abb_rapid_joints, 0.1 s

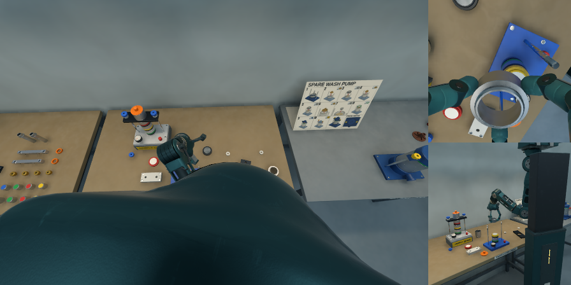R joints -52 -1 129 -25 -95 -150, 308 214 214, 1 -1 -100, -98 -21 -1, 52, tips 0 -34 152, 29 17 152, -30 17 152. Torso joints 818. Base. Camera 90 19 892, 43 13 -89, 29 -96 0
MoveAbsJ [-51.9,-1.4,129.4,-25.0,-94.7,-149.7], vmax, fine, tool0;
g_MoveTo 51.6;
Set_thumb [0.0,-33.9,152.1];
Set_index [29.3,16.9,152.0];
Set_middle [-29.9,17.2,152.0];
Set_torso [818.2];
Set_base [0.0,0.0,0.0];

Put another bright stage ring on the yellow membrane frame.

MoveAbsJ [-57.4,-5.4,129.2,-25.6,-91.4,-146.1], vmax, fine, tool0;
g_MoveTo 37.1;
Set_thumb [0.0,-23.6,148.6];
Set_index [15.8,8.8,146.8];
Set_middle [-17.7,9.7,147.6];
